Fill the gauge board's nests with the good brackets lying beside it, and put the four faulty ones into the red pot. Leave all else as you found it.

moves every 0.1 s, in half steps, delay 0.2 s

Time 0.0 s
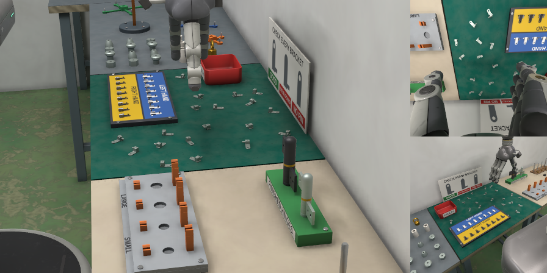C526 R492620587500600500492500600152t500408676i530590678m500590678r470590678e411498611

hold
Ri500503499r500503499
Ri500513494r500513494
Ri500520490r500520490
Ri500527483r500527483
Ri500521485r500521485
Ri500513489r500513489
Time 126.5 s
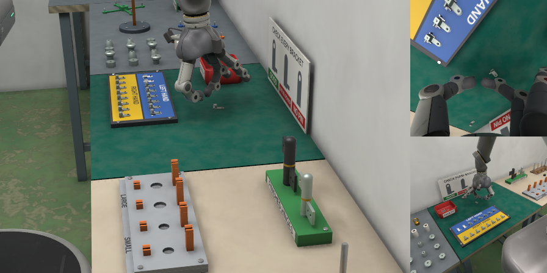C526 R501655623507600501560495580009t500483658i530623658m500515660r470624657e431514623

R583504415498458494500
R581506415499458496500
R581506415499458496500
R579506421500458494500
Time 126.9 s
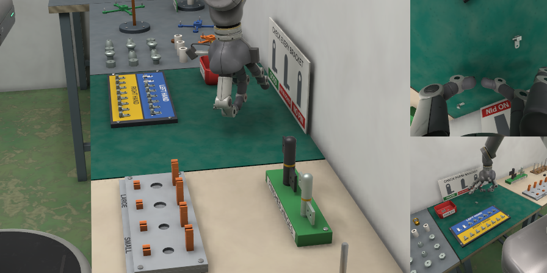C526 R520656604509600502530495595009t500483658i530623658m500515660r470624657e437528608

R574506424500460494500
R563506436499468496500
R551506451499476496500
R532504470499484496500
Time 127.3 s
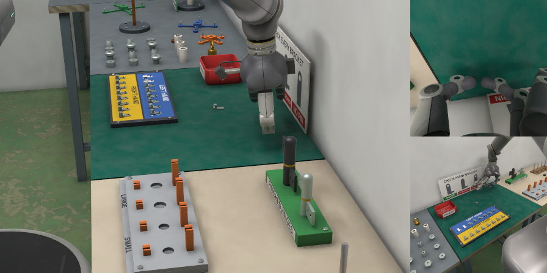C526 R536658587510599506500494600009t500483658i530623658m500515660r470624657e443548599

hold
hold
hold
hold
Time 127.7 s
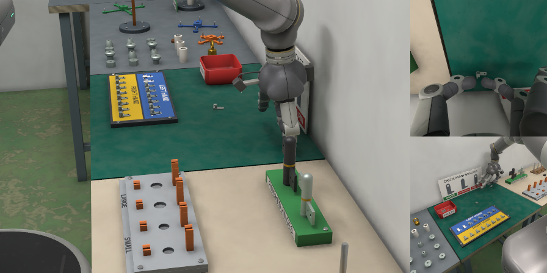C526 R541658582511599506490495599009t500483658i530623658m500515660r470624657e444555598

hold
hold
R502498499
hold
hold
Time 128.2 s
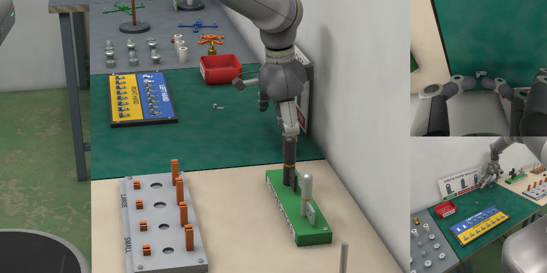C526 R542658582511599506490495599009t500483658i530623658m500515660r470624657e444554598

R499518503501500497500
R499532503501498497500
R498528501
R500514500t500504500m500496500
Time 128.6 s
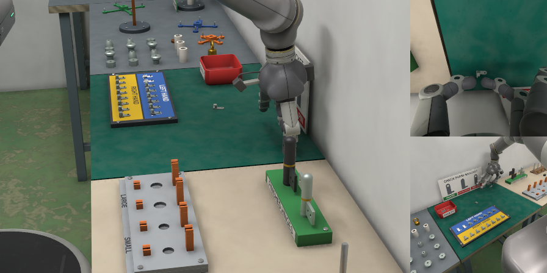C526 R542661582512599507490495599009t500483658i530623658m500515660r470624657e444556597

Rt500505500m500495500
Rt500505500m500495500
Rt500504500m500495500
Rt500500499m500498498r500499501
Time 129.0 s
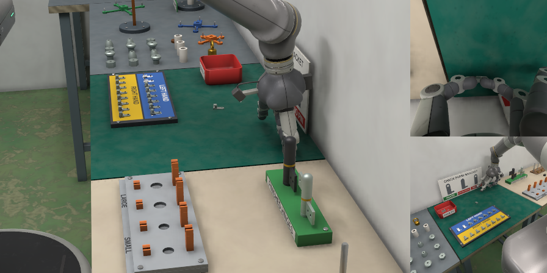C526 R542664582512599507489495599003t500486658i530623658m500512660r470624657e444557597

Ri500498502m500497498r500494505
R500500500t500500498i500496503r500493506
R500488500t500502499i500495504m500496499r500492506
R497476503m500497499r500492506
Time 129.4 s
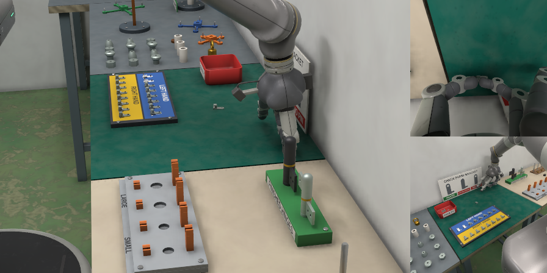C526 R542664582512599507489495599001t500486658i530622659m500511660r470621660e444557597

R481468523i500494504
R460468545
R441472564i500494504r500498502
R429484577
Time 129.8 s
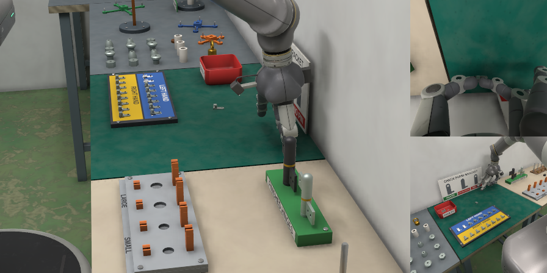C526 R539659585512599507489495599001t500486658i530615664m500510660r470613666e441546598

R424490587
R419492593r500500499
R414492595
R413494593i500499501r500500499
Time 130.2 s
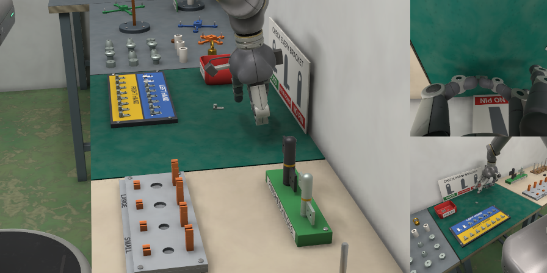C526 R524655603513599506489495599001t500486658i530611667m500510660r470611668e434526604

R415494592r500499501
R416496594
R416496594501516502500
R416496594501538502500
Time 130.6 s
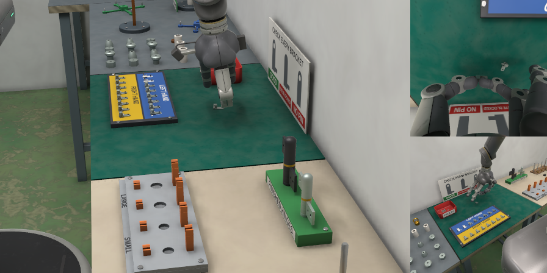C526 R505653623513599506490495599001t500486658i530611668m500510660r470611667e427512614

R424498583501554502500e472460598
R435500571501560502500e475470599
R445500563501562502500e473478596
R447500560501562502500
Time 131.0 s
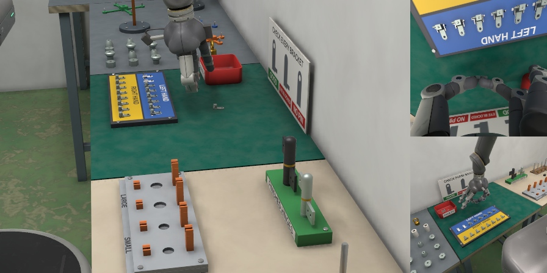C526 R488653643514599503520495598001t500486658i530611668m500510660r470610668e421503634

R447500560501560502500
R448502560498560501500
R448502560498562501500
R445504563501562502500
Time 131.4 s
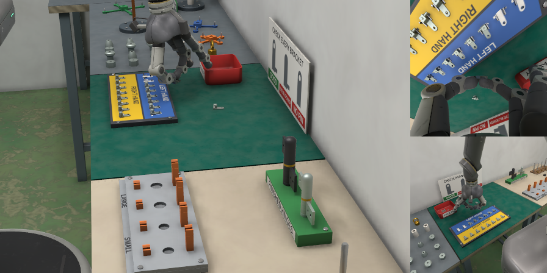C526 R476653656513599497562494578001t500486658i530611668m500510660r470610668e414500654

R445504563500564500500
R446508558498562501500
R451512555498554501500
R465512541500540500500
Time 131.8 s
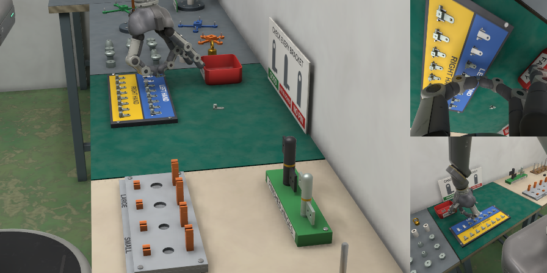C526 R464654669510599491592494539001t500486658i530611668m500510660r470610668e405501672

R485506518
R497502503
hold
R500500500500500500500
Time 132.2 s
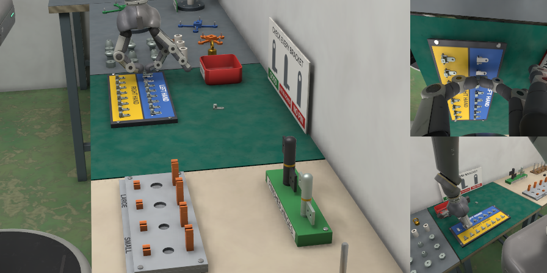C526 R458656676508599488598494517001t500486658i530611668m500510660r470610668e402502678

hold
hold
R501512497503502501500
R501522497503504501500
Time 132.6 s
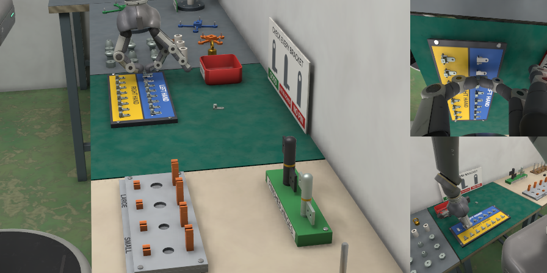C526 R458656676508599488598494517001t500486658i530611668m500510660r470610668e402502678

R501520497
R498514501
R498508501
Rm500498499
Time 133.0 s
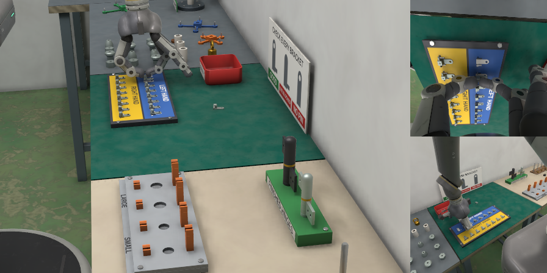C526 R458660676507599489599495515001t500486658i530611668m500510660r470610668e406505678

Rt500501500m500499500
Rt500499500m500501500
Rt500497500m500502500
Rt500496500m500504500
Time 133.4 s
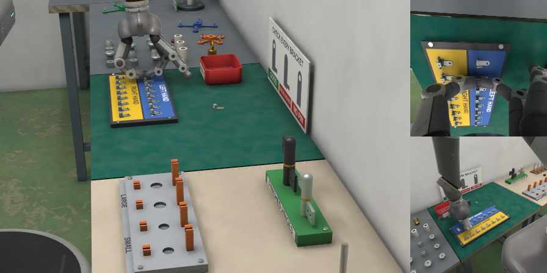C526 R458660676507599489599495515001t500486658i530611668m500511660r470610668e406505678

Rt500497500i500503498m500504500r500503498
Ri500508494r500508494
Ri500510492r500511492
Ri500509493r500510492
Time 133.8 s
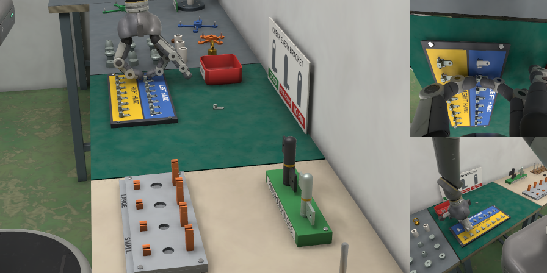C526 R458660676507599489599495515008t500483658i530612667m500514660r470612667e406505678

R500488500i500507495r500506495
R503476497r500504497
R520466483502502499500i500502498
R540466463503504501500r500501499
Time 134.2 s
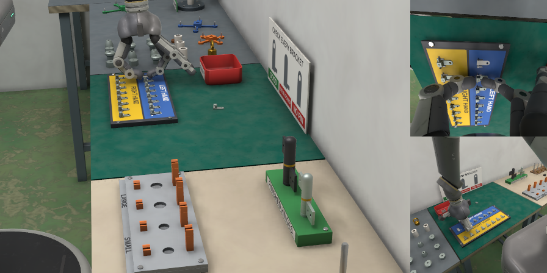C526 R458659676507599489599495515009t500483658i530624658m500515660r470623659e404503678

R564476445505508503500i500503497
R577490434507510502500r500502498
R583500428506510500500r500503497
R583502428506510500500
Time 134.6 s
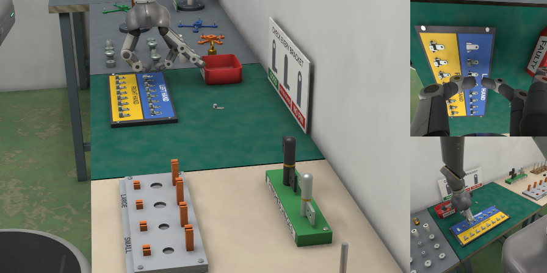C526 R468653667506599492599495511009t500483658i530622660m500515660r470622659e410503668

R583504428506510500500
R582508426506510500500
R583512428506510498500
R580514431506508498500e550540455
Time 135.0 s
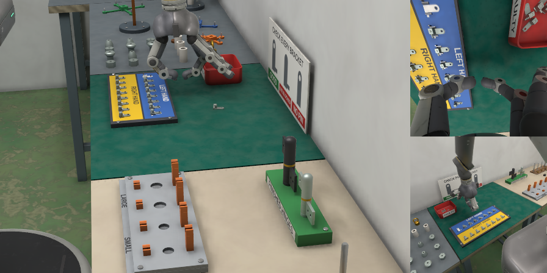C526 R487653651505600496600496503009t500483658i530622659m500515660r470622659e423509656

R563518443506506498500e543540464
R545522459504506499500e533534472
R523514480e518518483
R507504496e505504496
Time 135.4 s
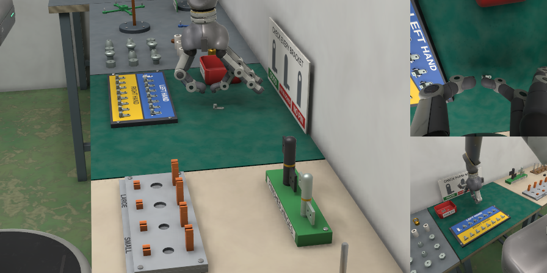C526 R502657637504600500600496497009t500483658i530622659m500515660r470622659e433517648

Re498498501
hold
R500502500
R500516500
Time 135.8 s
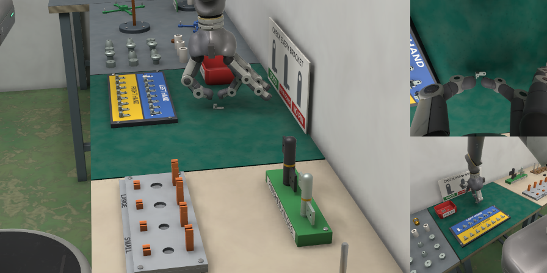C526 R504658636505600500600495496009t500483658i530622659m500515660r470622659e433518647

R498530501501500497500
R498526501
R498512501t500504500i500503497m500495500r500502498
R501504502t500505500
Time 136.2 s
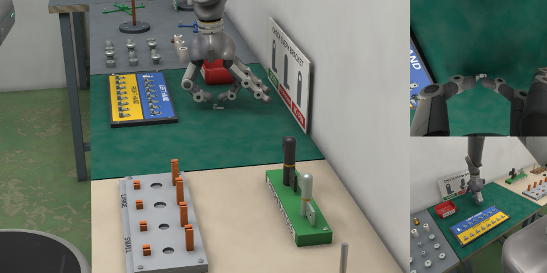C526 R504663635506600500600494496009t500483658i530622659m500515660r470622659e435520647

Rt500505500m500494500r500503497
Rt500504500i500503497m500495500
Rt500500499i500502498m500497498r500503497
Rt500501498i500499500r500499500
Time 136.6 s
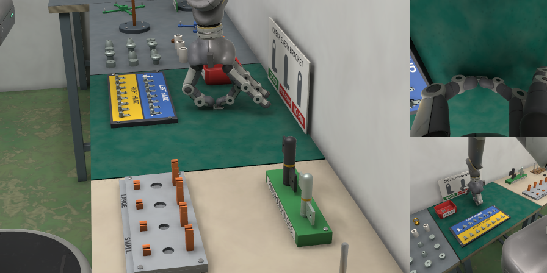C526 R504663636506600500600494496002t500486658i530622660m500511661r470621660e435520647

R500500500i500498501r500498501
R499488498i500499501r500499501
R497474503t500501499i500501499r500501499
R480458522500498500500
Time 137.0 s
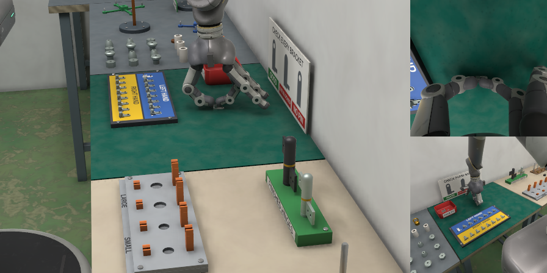C526 R504663636506600500600494496001t500486658i530616665m500510660r470616665e435520647

R459448541500494500500
R435454564498492501500t500502499i500497502m500497499r500497502
R421470579499492503500i500495503r500495503
R416484588501490502500
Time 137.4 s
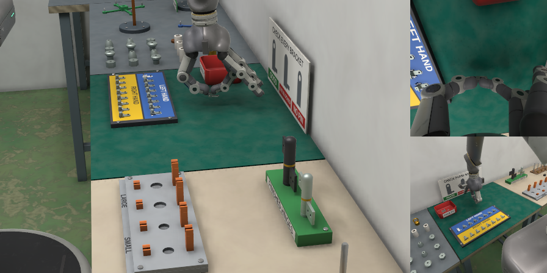C526 R498654642507600500600493499001t500486658i530617663m500510660r470617663e426510651

R416490588501490502500i500496503r500496503
R413494586501490502500
R414498588501490502500
R416504588500490500500
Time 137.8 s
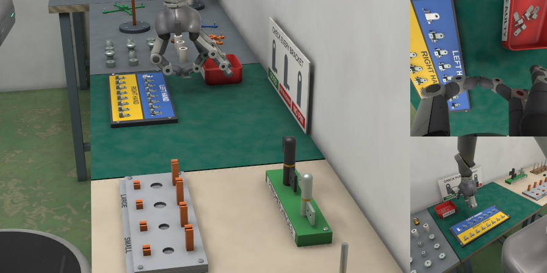C526 R479650661506600501600494506001t500486658i530612667m500510660r470612667e414502659

R419512585500490500500
R433524569501492502500
R453532548501494502500
R476524523
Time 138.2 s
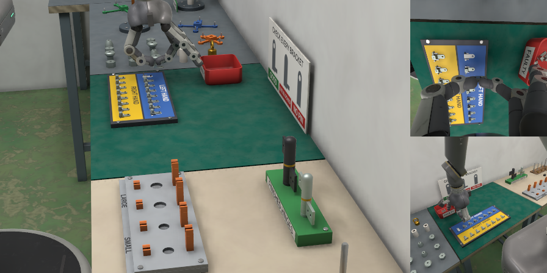C526 R461652680506600501599494513001t500486658i530610668m500510660r470610668e406499668

hold
hold
hold
R501510502498498501500
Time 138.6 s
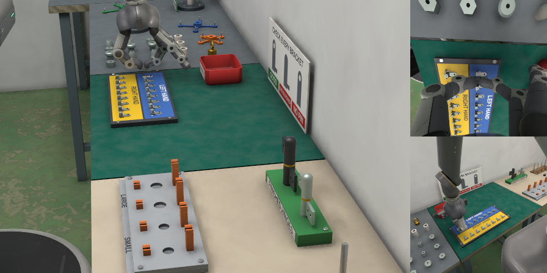C526 R456656685506600501599494515001t500486658i530610668m500510660r470610668e406501670

R500522500498496501500
R500522500
R500514500
R500506500
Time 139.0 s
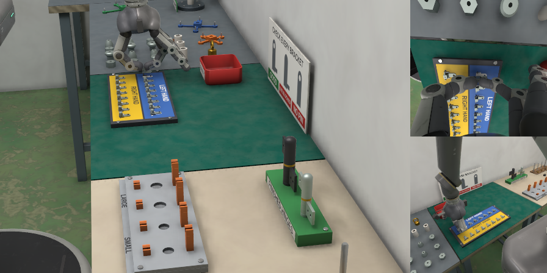C526 R456659685505600501598495517001t500486658i530610668m500510660r470610668e408503672

R499504498t500501499m500498499
Rt500501500m500499500
Rt500499500m500501500
R500500500t500497500m500502500
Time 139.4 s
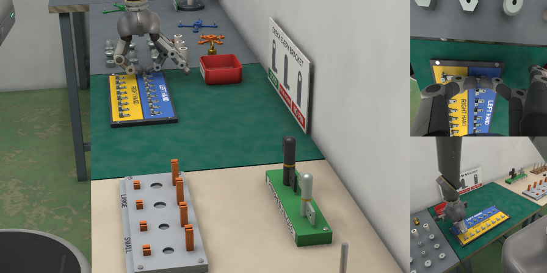C526 R457660685505600501598495517001t500486658i530610668m500510660r470610668e409504672

Rt500496500m500504500
Rt500498500i500501499m500504500r500501499
Ri500507495r500507495
Ri500511492r500511492
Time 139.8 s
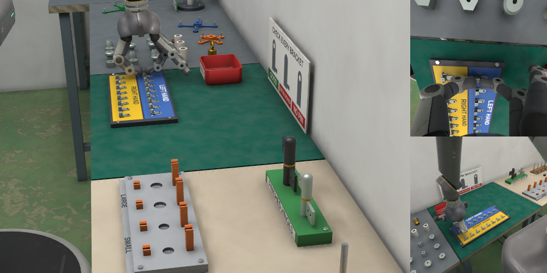C526 R457660685505600501598495517007t500483658i530610668m500513660r470610668e409504672

R500498500i500510492r500510492
R500488500i500507494r500507494
R497474499
R490446497501500502500i500505496r500505496e459468491
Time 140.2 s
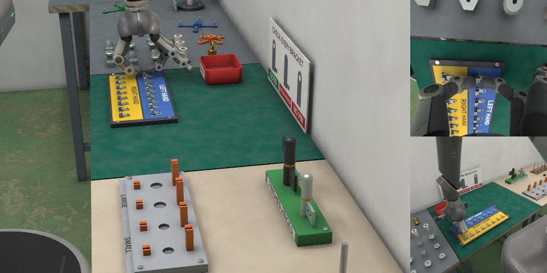C526 R457660685505600501598495517009t500483658i530620661m500515660r470620661e408503672

R480420496499500504500t500496500m500504500e439452483
R467404496499500504500t500487501m500513500
R462402494498500507500t500485500m500515500
R466422494498500507500
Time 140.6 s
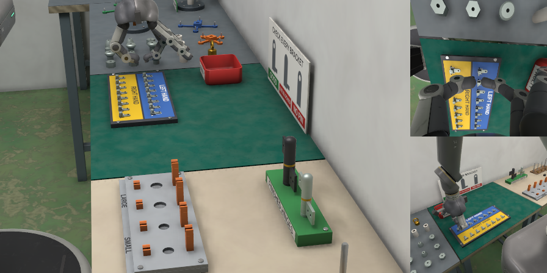C526 R453646684504600501598496517013t500481658i530624658m500517660r470624658e396493667

R475450496497500505500
R489476498
R496492501499500503500
hold
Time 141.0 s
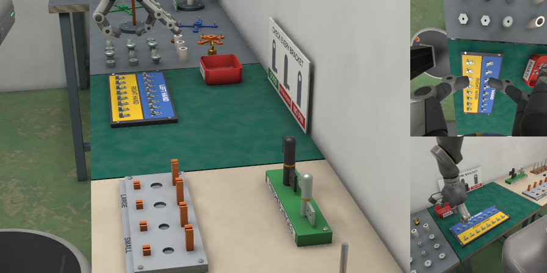C526 R447632683501600500599499517039t500468657i530624657m500530660r470624657e386487661

hold
hold
hold
hold
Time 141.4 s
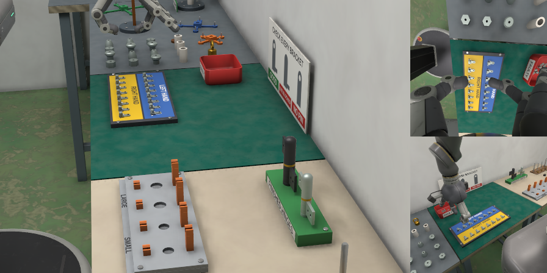C526 R447631683500600500599500517040t500467658i530624657m500530660r470624657e387487661

hold
hold
hold
hold
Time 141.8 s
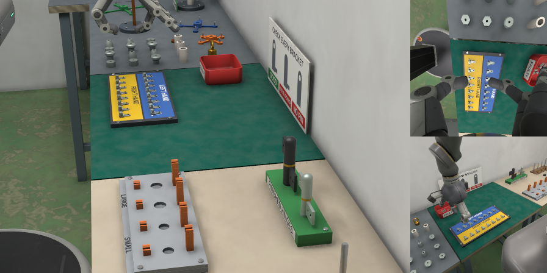C526 R447631683500600500599500517040t500467658i530624657m500530660r470624657e387487661

hold
hold
hold
hold
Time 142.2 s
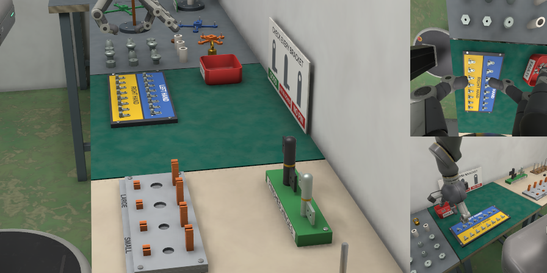C526 R447631683500600500599500517040t500467658i530624657m500530660r470624657e387487661

done
